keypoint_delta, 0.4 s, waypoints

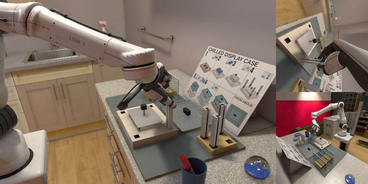R 91 358 676, 62 75 24, -35 -1 94, 19, tips 21 46 177, 34 86 178, 10 87 178, -14 60 79, -31 59 72. Base. Camera 1430, -2 42 91, 100 6 0

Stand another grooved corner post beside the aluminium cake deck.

R543454495503501487498501507t500494500i500505500m499506500r500498511l501496509 B500500500
